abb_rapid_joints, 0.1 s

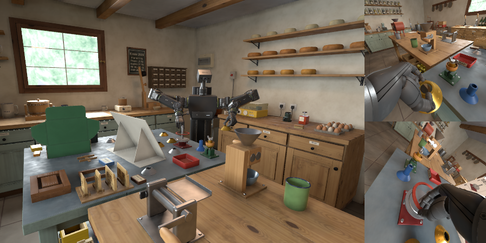R joints 118 50 -124 114 63 -48 66, 554 -176 101, 8 1 -100, 98 20 8, 4, tips 14 31 105, 20 48 105, 6 47 105, -9 36 47, -18 36 43. L joints 119 46 -122 103 67 -38 105, 621 143 162, 20 -55 -81, -94 -34 0, 18, tips 14 -17 91, 14 -60 92, 5 -37 56, -8 -35 50, -18 -34 46. Torso joints 603. Base. Camera 2095 -114 491, -98 -4 -20, -4 100 2
T_ROB_R: MoveAbsJ [118.4,49.6,-124.0,113.9,62.8,-48.3,65.8], vmax, fine, tool0;
T_ROB_R: g_MoveTo 3.5;
T_ROB_R: Set_thumb [13.6,31.4,105.0];
T_ROB_R: Set_index [19.9,47.6,105.5];
T_ROB_R: Set_middle [5.8,47.4,105.0];
T_ROB_R: Set_ring [-8.7,35.9,47.3];
T_ROB_R: Set_little [-18.5,35.5,42.8];
T_ROB_L: MoveAbsJ [118.8,45.9,-122.0,102.7,66.9,-38.0,105.4], vmax, fine, tool0;
T_ROB_L: g_MoveTo 18.2;
T_ROB_L: Set_thumb [13.7,-17.5,91.0];
T_ROB_L: Set_index [13.9,-59.8,91.6];
T_ROB_L: Set_middle [5.5,-36.7,56.3];
T_ROB_L: Set_ring [-8.1,-35.2,49.7];
T_ROB_L: Set_little [-18.1,-33.6,45.6];
Set_torso [602.8];
Set_base [0.0,0.0,0.0];

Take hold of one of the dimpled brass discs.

T_ROB_R: MoveAbsJ [115.2,48.8,-124.8,112.9,58.4,-46.5,68.7], vmax, fine, tool0;
T_ROB_R: g_MoveTo 0.0;
T_ROB_R: Set_thumb [16.0,47.4,98.9];
T_ROB_R: Set_index [17.9,38.8,102.2];
T_ROB_R: Set_middle [4.9,40.2,101.6];
T_ROB_R: Set_ring [-9.0,35.2,48.0];
T_ROB_R: Set_little [-18.2,35.5,42.7];
T_ROB_L: g_MoveTo 14.7;
T_ROB_L: Set_thumb [13.5,-19.4,90.0];
T_ROB_L: Set_index [14.0,-56.7,90.5];
T_ROB_L: Set_middle [5.5,-36.6,56.4];
T_ROB_L: Set_ring [-8.2,-35.2,49.7];
T_ROB_L: Set_little [-17.9,-33.6,45.8];
Set_base [0.1,0.0,0.0];
